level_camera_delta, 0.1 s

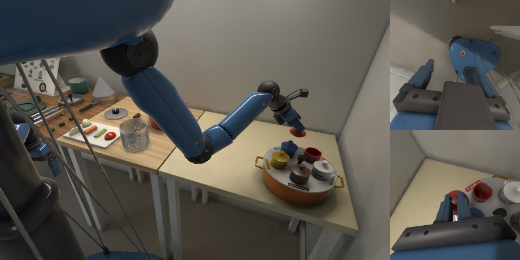R 413 447 739, 70 71 10, 13 1 -99, 16. L -587 594 636, 0 100 0, 100 0 -5, 94. Base. Camera 627, 0 53 85, 100 -1 0

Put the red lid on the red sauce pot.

R522501455500509500492 L500500500 B500500500
